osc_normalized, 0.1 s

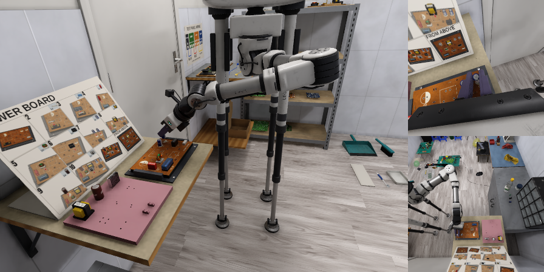R 514 -341 48, -20 -70 -69, -96 28 0, 14. Base. Camera 1258 -48 437, -87 -16 -47, -15 99 -6

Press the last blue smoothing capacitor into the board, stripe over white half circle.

[0.000, 0.000, -0.007, 0.000, 0.000, 0.000, 0.86, 0.000, 0.000, 0.000]
